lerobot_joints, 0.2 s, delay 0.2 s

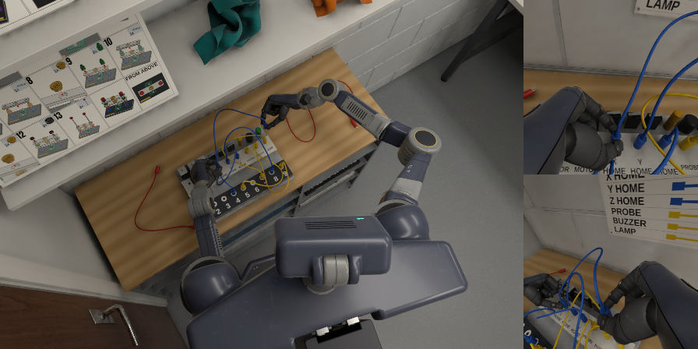R joints 41 70 -91 65 126 -50 -14, 557 -66 200, -36 62 -69, 86 51 1, 2, tips 16 34 124, 16 58 126, 6 45 63, -11 43 56, -22 42 51. L joints -24 -3 21 96 14 -43 42, 513 126 69, 30 -60 -74, -87 -49 4, 2, tips 16 -35 124, 17 -57 126, 6 -45 63, -10 -43 56, -22 -42 51. Torso joints 638. Base. Camera -8 133 1444, 31 -10 -95, -30 -96 1
{"right_j1.pos": 40.8, "right_j2.pos": 70.0, "right_j3.pos": -91.4, "right_j4.pos": 65.3, "right_j5.pos": 126.3, "right_j6.pos": -50.0, "right_j7.pos": -13.5, "right_grip.pos": 2, "right_thumb_x.pos": 16.4, "right_thumb_y.pos": 34.4, "right_thumb_z.pos": 124.2, "right_index_x.pos": 16.4, "right_index_y.pos": 57.5, "right_index_z.pos": 125.7, "right_middle_x.pos": 6.4, "right_middle_y.pos": 44.9, "right_middle_z.pos": 63.0, "right_ring_x.pos": -10.6, "right_ring_y.pos": 42.9, "right_ring_z.pos": 55.9, "right_little_x.pos": -22.2, "right_little_y.pos": 42.2, "right_little_z.pos": 50.9, "left_j1.pos": -23.7, "left_j2.pos": -2.9, "left_j3.pos": 21.3, "left_j4.pos": 96.2, "left_j5.pos": 13.8, "left_j6.pos": -42.7, "left_j7.pos": 42.3, "left_grip.pos": 2, "left_thumb_x.pos": 15.6, "left_thumb_y.pos": -34.8, "left_thumb_z.pos": 123.7, "left_index_x.pos": 17.4, "left_index_y.pos": -57.2, "left_index_z.pos": 125.7, "left_middle_x.pos": 6.3, "left_middle_y.pos": -45.5, "left_middle_z.pos": 62.8, "left_ring_x.pos": -10.1, "left_ring_y.pos": -43.3, "left_ring_z.pos": 55.6, "left_little_x.pos": -22.0, "left_little_y.pos": -42.0, "left_little_z.pos": 50.6, "t1.pos": 637.8, "forward.pos": 0.0, "left.pos": 0.0, "turn_left.pos": 0.0}

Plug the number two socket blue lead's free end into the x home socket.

{"right_j1.pos": 40.6, "right_j2.pos": 70.0, "right_j3.pos": -91.4, "right_j4.pos": 65.0, "right_j5.pos": 126.4, "right_j6.pos": -50.1, "right_j7.pos": -13.6, "right_grip.pos": 0, "right_thumb_x.pos": 18.3, "right_thumb_y.pos": 50.9, "right_thumb_z.pos": 118.8, "right_index_x.pos": 18.8, "right_index_y.pos": 40.5, "right_index_z.pos": 119.0, "right_middle_x.pos": 6.3, "right_middle_y.pos": 45.0, "right_middle_z.pos": 63.3, "right_ring_x.pos": -9.9, "right_ring_y.pos": 42.3, "right_ring_z.pos": 55.7, "right_little_x.pos": -21.6, "right_little_y.pos": 41.7, "right_little_z.pos": 50.8, "left_j1.pos": -23.8, "left_j2.pos": -3.4, "left_j3.pos": 21.1, "left_j4.pos": 94.0, "left_j5.pos": 13.9, "left_j6.pos": -40.7, "left_j7.pos": 41.9, "left_grip.pos": 0, "left_thumb_x.pos": 17.5, "left_thumb_y.pos": -58.3, "left_thumb_z.pos": 114.6, "left_index_x.pos": 20.3, "left_index_y.pos": -31.1, "left_index_z.pos": 113.7, "left_middle_x.pos": 6.2, "left_middle_y.pos": -44.7, "left_middle_z.pos": 63.6, "left_ring_x.pos": -10.2, "left_ring_y.pos": -43.5, "left_ring_z.pos": 55.5, "left_little_x.pos": -21.6, "left_little_y.pos": -42.0, "left_little_z.pos": 50.6, "t1.pos": 637.4, "forward.pos": 0.0, "left.pos": 0.0, "turn_left.pos": 0.0}
